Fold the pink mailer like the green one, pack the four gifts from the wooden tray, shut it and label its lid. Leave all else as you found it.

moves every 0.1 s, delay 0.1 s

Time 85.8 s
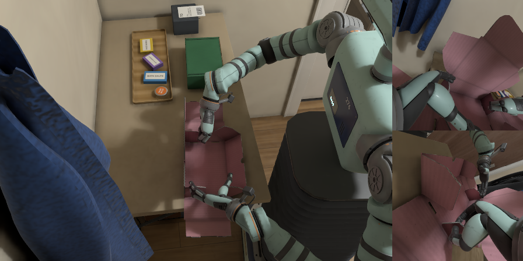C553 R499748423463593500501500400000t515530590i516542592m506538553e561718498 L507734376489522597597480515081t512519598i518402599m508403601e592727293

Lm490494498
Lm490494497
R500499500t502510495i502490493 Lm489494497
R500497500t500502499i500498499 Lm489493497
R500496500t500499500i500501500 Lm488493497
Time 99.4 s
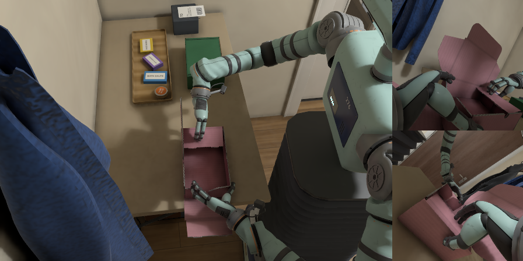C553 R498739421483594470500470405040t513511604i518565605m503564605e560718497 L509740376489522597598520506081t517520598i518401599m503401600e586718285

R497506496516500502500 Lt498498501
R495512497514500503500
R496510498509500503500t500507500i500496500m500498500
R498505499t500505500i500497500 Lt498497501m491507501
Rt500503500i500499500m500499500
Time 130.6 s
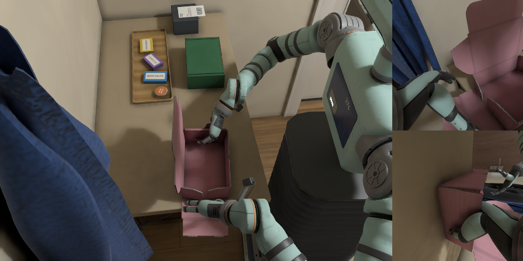C553 R499748424429570507497508400004t512531604i519547604m504547604e571720503 L504729354499587550600500502081t513519599i518401599m503401601e574696274

hold
hold
R499503502500499502500 L498517506490502500500t500495502i500508504m500507503
R499504502501499503500 L495533511482503499500t500490505i500513506m500512505
R499504502501500504500 L496530516487502499500t500489505i500513505m500513504
R498505502500500504500 L499520519i500511503m500511502
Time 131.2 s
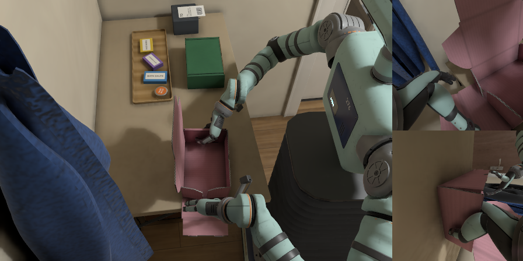C553 R499748424428569508497508400004t513530604i519547604m504547604e572721502 L503739357501593536600499499081t513514601i518410603m503409604e568703281

R498505502500499504500t503522490i498487494 L501509522t500492502i500508501m500510500
L501502525t500492501i500510500m500513500
L500499527i500513500m500513500
L500498524t500496500i500513500m500513500
L500493504t500493500i500507500m500505500
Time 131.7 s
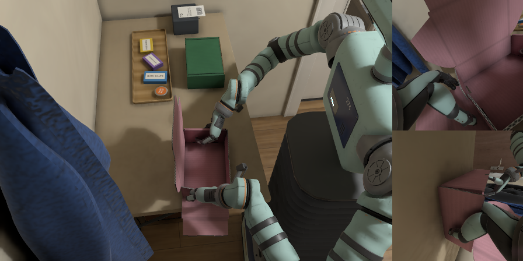C553 R499748424428569508497508400004t512530604i517547604m504547604e572721502 L503743370501594534600499499062t513502604i517427605m503427605e562710290

L500487484t500488500i500506500m500505500
L500482476t500488500
L499479476t500498500m500501500
L499478478t500496500i500505500m500504500
L500479478t500496500i501500500m500501500
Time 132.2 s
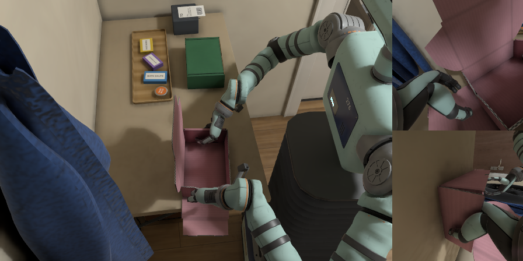C553 R499748424428569508497508400004t512530604i517547604m504547604e572721503 L503735360501594534600500499045t513492605i517434605m503433605e565701281

L502485471501503501500t500496500i500501500
L504492462502506503500t500492500i500503500m500502500
L505494458502508503500t500499500i500499500m500500501
L505496458502507503500m500499500
L503509464501502501500
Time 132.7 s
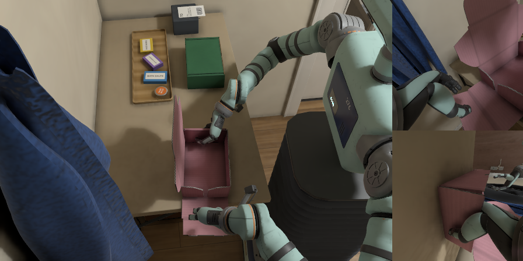C553 R499748424428569508497508400004t512530604i517547604m504547604e572721503 L505729341500593537599504490037t513486605i518437605m503436605e581685268

L501523474500498499500t500501500m500499500
L499534486502496498500
L499539497504496498500
L500535505507496498500
L500526511510497498500
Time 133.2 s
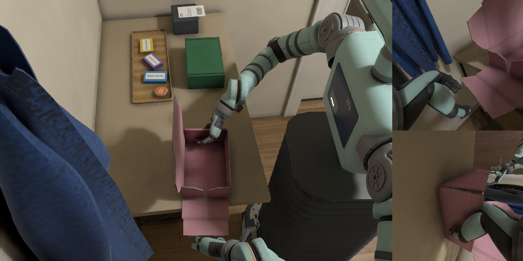C553 R499748424428569508497508400004t512530604i517547604m504547604e572721503 L506745332501591542600502494040t513487605i518435605m503434605e587693269

L500515517512499499500
L500506521513499500500
L500502522514499500500
L500501523514500500500
L500501524513501500500
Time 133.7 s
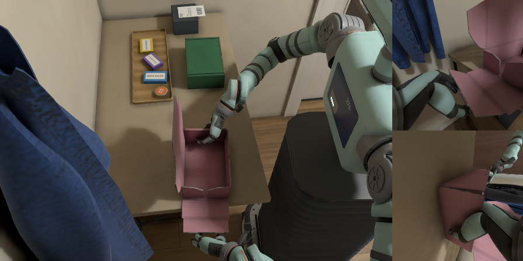C553 R499748424428569508497508400004t512530604i517547604m504547604e572721503 L506751342500578563600502497040t513487605i518435605m503434605e587701273

L500499524512502501500
L500496521507504505500
L500494518502508509500
L500492515499513512500i500500501
L499491510497515515500
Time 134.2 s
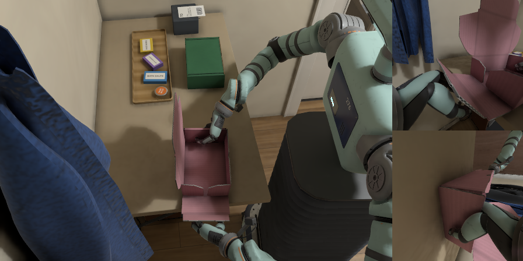C553 R499748424427568507498508400004t512530604i517547604m504547604e572720503 L506749353501568573598512488040t513487605i517434605m503434605e582702274

L498491507496515517500
L498492507496516518500i501500500
L499492507496517518500
L498493507496516518500
L497494508496516518500
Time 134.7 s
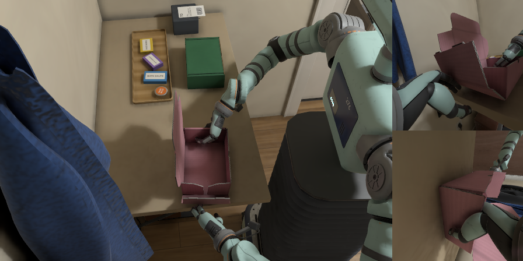C553 R499748424427568507498507400004t512530604i517547604m504547604e572720503 L505745357499573568582540459040t513487605i517435606m503434605e584711280

L497494507496517518500
L497492506495517517500
L496490505494516516500
L496488503494517516500i501499499
L496487502494517516500i501498499
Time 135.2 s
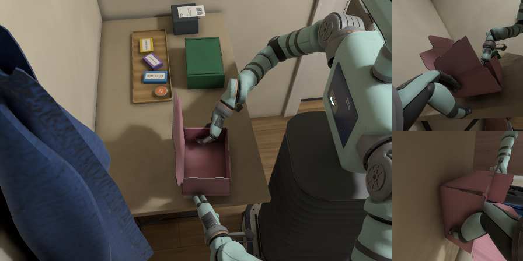C553 R499748425427568506498507400004t512530604i517547604m504547604e572720503 L503742360494578562548557433040t513487605i518436606m503434605e579716286

L495486504494517516500
L495485507495517516500
L495486509495517516500
L495487511495515515500i500498501
L496493516496508509500i500497501
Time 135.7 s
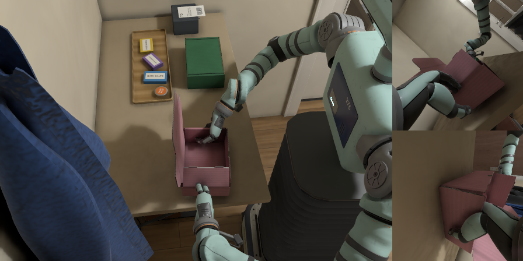C553 R499748424427568507498508400004t512530604i517547604m504547604e572720503 L500734363489581557505558418040t513487605i518435605m503434605e568714289

L498500521497500502500
L499503524498497500500
L499504526497496500500i500491501
L499506521491497499500i500484503
L499506512485498500500i500489501
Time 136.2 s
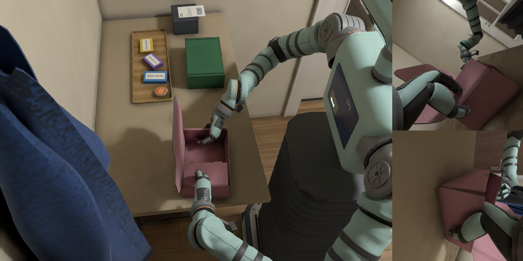C553 R499749424427568508497508400004t512529604i517546604m504546604e572721502 L499735373485585551502552415039t513487605i518436605m503435605e564714293

L498506506482499501500
L498506504482500501500i499500500
L498506504483500501500i500505500
L497508504483499501500
L496511503485499502500
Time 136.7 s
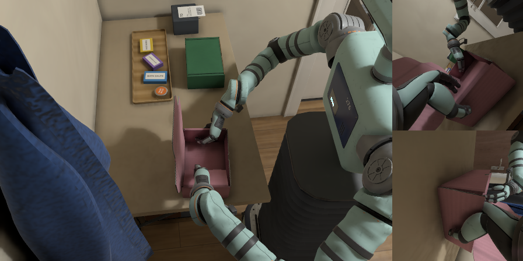C553 R499749424427568508497508400004t512529604i517546604m504546604e572721502 L498739375483596521502522403042t513487605i518432606m503434605e554706293

L496513503488500503500i500502500
L498508502493500502500
L499502501i500502499
Li500502499
Li500502499
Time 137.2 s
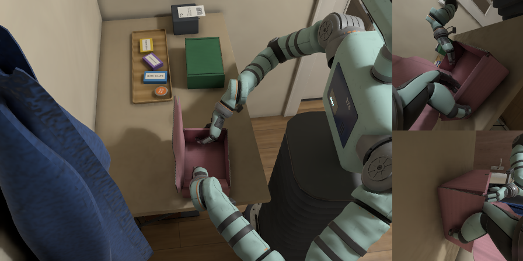C553 R499749424427568508497508400004t512529604i517546604m504546604e572721502 L497744375480598507502508400041t513487605i518433605m503434605e551705295

hold
L501501500497499500500t500495500i500500501
L503503499493498500500
L504505498489497500500t500495500
L505505499488497500500t500496500
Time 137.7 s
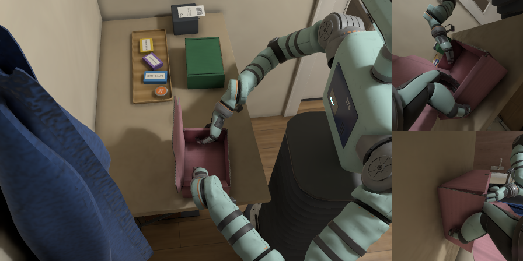C553 R499749424427568508497508400004t512529604i517546604m504546604e572721502 L498745375480598500504501400038t513484605i518433606m503434605e550703296

L504506500488498500500i500503499m500502499
L502506500487499500500t500495499i500505499m500503499
L500505500490500500500
L500502501495500500500t500495499i500505500m500503500
L500500501m500503500
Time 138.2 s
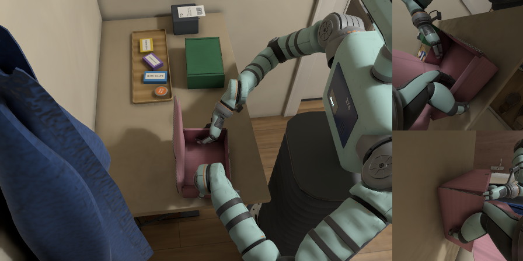C553 R499749424427568508497508400004t512530604i517546604m504546604e572721502 L499748374480596480507481402029t513478604i518436605m503436604e545701299

Li500504500
Lt500497500i500504500m500503500
hold
L500500499i500504499m500503500
L500500498t500496499i500505499m500503500
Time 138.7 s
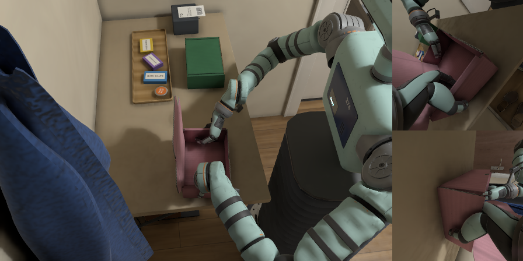C553 R499749424427568508497508400004t512530604i517546604m504546604e572721502 L499748374480596479507480402025t513476604i518438605m503439605e545701299

L500500498t500495499i500506499m500504500
L500499497m500504499
L500499497i500506499
L500500497t500496499i499507499m500505499
L500500496503500501500t500495499i499508499
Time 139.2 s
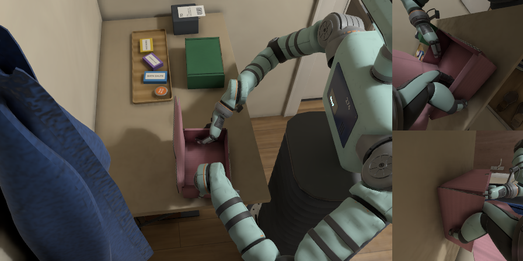C553 R499749424427568508497508400004t512530604i517546604m504547604e572721502 L499748373480596479507480402022t513473603i518439605m503439605e546701298

L500499496508500502500t501494498i499509498m500506498
L500499496507500502500i500510498
Lt501494498m500507498
Li500511498
Lt501494498i499511497m500507498
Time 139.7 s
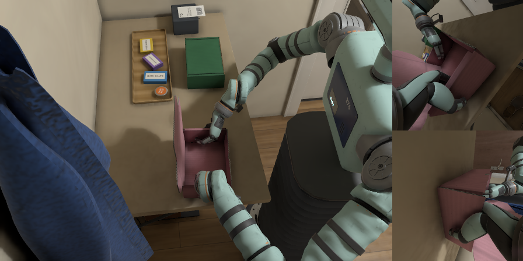C553 R499749424427568508497508400004t512530603i517546604m504547604e572721502 L499748373478597487507489401018t513470603i518440605m503440605e549703296

Lt501493498i499512497m500508498
Lt501490497i499514497m500509498
Lt501489496m500509497
Lt501488496i500514496m501509497
Lt501487496i500514496m501509497
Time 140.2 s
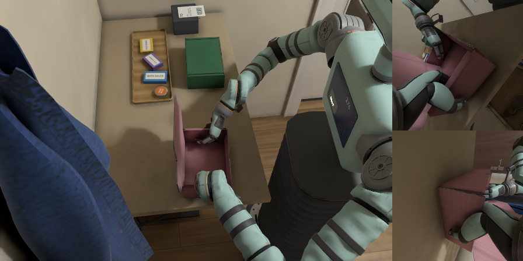C553 R499749424427568508497508400004t512530603i517546604m504547604e572721502 L499748373478597487507489401015t513469602i518442605m503441605e549703296

Lt502486495i499516495m501510497
Lt502485494i499516495m500511496
Lt502484493i499517494
Lt502483493i499517494m500511496
hold
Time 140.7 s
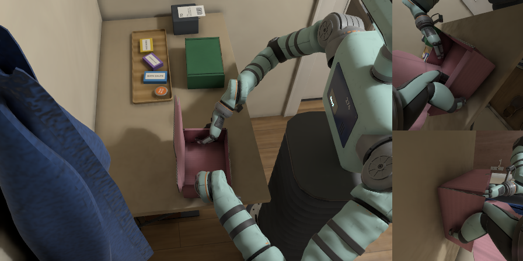C553 R499749424427568507497508400004t512530604i517546604m504547604e572721502 L499748372478597487507489401013t513468602i518443605m504443605e549702296

Lt502482492i499518494m500512496
Lt503481491i500519493m500512495
L500499500t503480491m500513495
L502499500500498500500t503479490i499519493
Lt503478490i498520493m501513495
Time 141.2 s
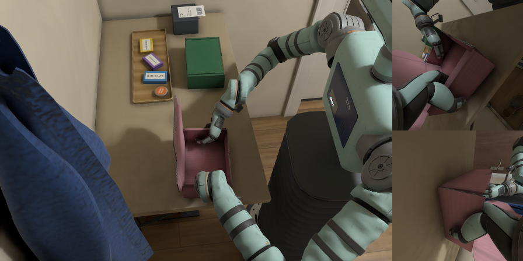C553 R499749424427568507497508400004t512530603i517546604m504547604e572721502 L499749372478597487508488401011t513468602i519445605m503444605e550703295

Lt504476488i498520492
Lt504475487m501513494
Lt504474486i499521491m500514494
hold
hold
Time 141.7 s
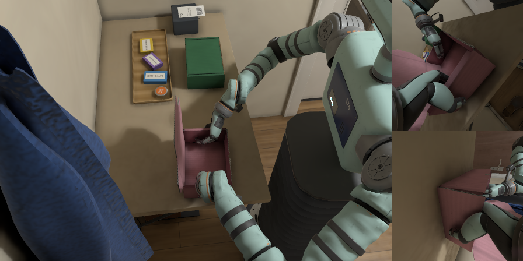C553 R499749424427568507498508400004t512530603i517546604m504547604e572721503 L499749372478597487509489401009t513467602i520446605m504445605e550703295

hold
hold
L503500501500501507500
L504500500499502514500
L504500500499502516500
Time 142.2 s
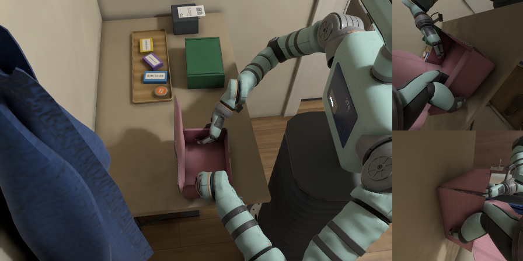C553 R499749424427568507498508400004t512530603i517546604m504547604e572721503 L500749372471595487509489401008t513467602i521448605m504447605e553705294

L504501501499502516500
L503500501499501515500
L502500501499501512500t504474486i495519491
L502501501499502511500
L502501501499502510500
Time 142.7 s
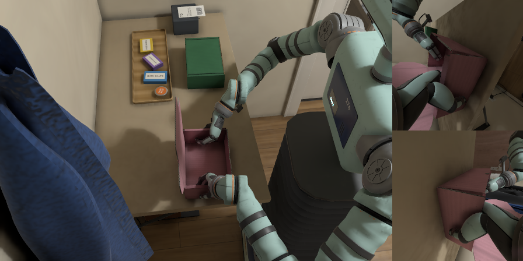C553 R499749424427568507498508400004t512530603i517547604m504547604e572721503 L500749372447584487509490401006t513467602i516448604m503448604e560711292

Lt506474486i503517493
L500499501500500502500
hold
hold
L500501501500500502500
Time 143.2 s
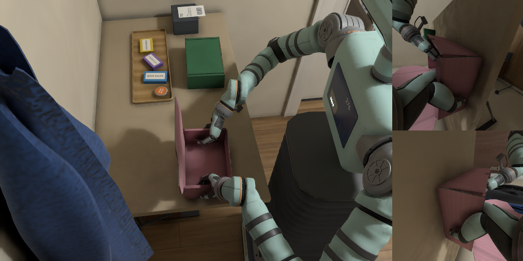C553 R499749424427568507498508400004t512530603i517547604m504547604e572721503 L500749372441579487509490401006t513467602i516449604m503449604e562712292

L500502501500500504500
hold
L499501501499500501500
L499501501499500501500
hold
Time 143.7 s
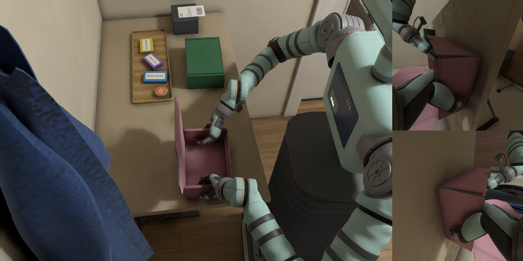C553 R499749424427568507498508400004t512530603i517547604m504547604e572721503 L500749372438577487509490401006t513467602i516449604m504449604e563713292

hold
L499503501500499503500
L498504501500499505500
hold
Lt504473486
